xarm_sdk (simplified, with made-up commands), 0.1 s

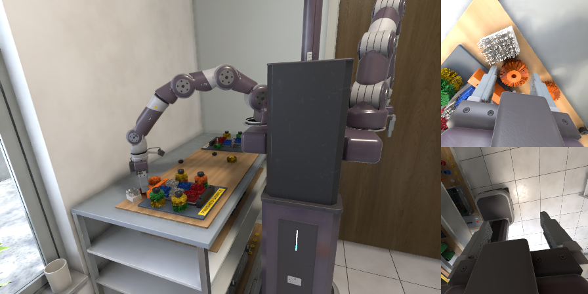R 305 -276 192, 0 0 -100, 0 -100 0, 94. L -184 626 44, 0 -1 -100, 76 64 -1, 64. Base. Camera -877 -32 494, 87 38 -31, 38 -92 -5
right.set_servo_cartesian([305.0, -276.3, 191.6, -180.0, 0.0, 0.0])
right.set_gripper_position(850)
left.set_servo_cartesian([-183.6, 625.6, 44.3, -179.7, 0.4, 130.2])
left.set_gripper_position(574)
base.move(0.0, 0.0, 0.0)

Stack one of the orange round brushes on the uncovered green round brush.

right.set_servo_cartesian([305.1, -276.2, 191.6, -180.0, 0.1, 0.0])
left.set_servo_cartesian([-184.0, 625.6, 30.0, -179.7, 0.2, 130.2])
base.move(-0.1, 0.0, 0.0)
